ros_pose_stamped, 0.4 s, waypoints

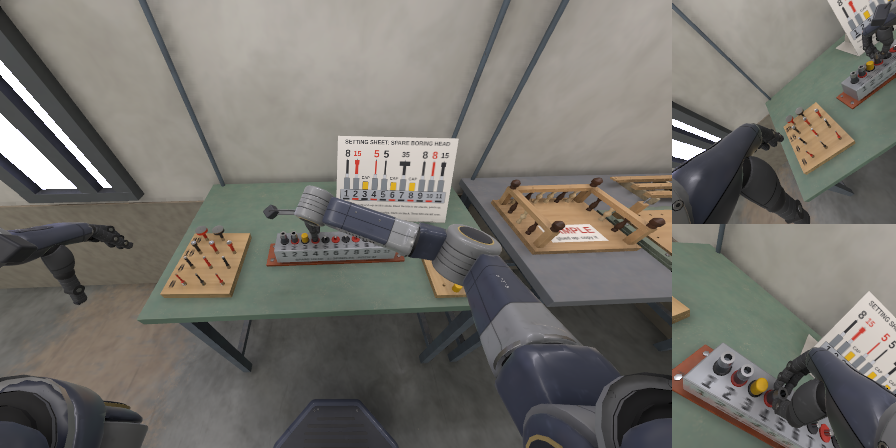R 571 65 106, 1 1 -100, 100 4 1, 9, tips 14 32 124, 23 55 125, 5 56 123, -10 43 56, -22 42 51. L 348 439 254, 0 0 -100, -100 0 0, 96, tips 15 12 123, 21 -106 124, 4 -106 125, -13 -107 122, -28 -104 102. Base. Head 0 46. Camera 112 1 616, 70 0 -72, 0 -100 0
right_pose: {position: {x: 0.5714, y: 0.0646, z: 0.1060}, orientation: {x: -0.691, y: -0.722, z: -0.005, w: 0.001}}
right_gripper: {position: 0.0088}
right_thumb: {thumb_x: 0.0140, thumb_y: 0.0318, thumb_z: 0.1243}
right_index: {index_x: 0.0235, index_y: 0.0554, index_z: 0.1247}
right_middle: {middle_x: 0.0054, middle_y: 0.0558, middle_z: 0.1233}
right_ring: {ring_x: -0.0098, ring_y: 0.0431, ring_z: 0.0557}
right_little: {little_x: -0.0218, little_y: 0.0417, little_z: 0.0506}
left_pose: {position: {x: 0.3482, y: 0.4386, z: 0.2544}, orientation: {x: 0.707, y: -0.707, z: 0.000, w: 0.001}}
left_gripper: {position: 0.0960}
left_thumb: {thumb_x: 0.0150, thumb_y: 0.0120, thumb_z: 0.1231}
left_index: {index_x: 0.0211, index_y: -0.1057, index_z: 0.1242}
left_middle: {middle_x: 0.0040, middle_y: -0.1062, middle_z: 0.1253}
left_ring: {ring_x: -0.0126, ring_y: -0.1069, ring_z: 0.1215}
left_little: {little_x: -0.0281, little_y: -0.1044, little_z: 0.1022}
base: {forward: 0.0000, left: 0.0000, turn_left: 0.000}
head: {pan: -0.003, tilt: 0.798}

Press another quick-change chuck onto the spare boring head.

right_pose: {position: {x: 0.5716, y: 0.0639, z: 0.1125}, orientation: {x: -0.691, y: -0.722, z: 0.000, w: 0.003}}
right_gripper: {position: 0.0085}
right_thumb: {thumb_x: 0.0140, thumb_y: 0.0306, thumb_z: 0.1243}
right_index: {index_x: 0.0235, index_y: 0.0565, index_z: 0.1248}
right_middle: {middle_x: 0.0054, middle_y: 0.0567, middle_z: 0.1235}
right_ring: {ring_x: -0.0099, ring_y: 0.0434, ring_z: 0.0556}
right_little: {little_x: -0.0214, little_y: 0.0417, little_z: 0.0505}
left_pose: {position: {x: 0.3495, y: 0.4388, z: 0.2541}, orientation: {x: 0.707, y: -0.707, z: -0.001, w: 0.001}}
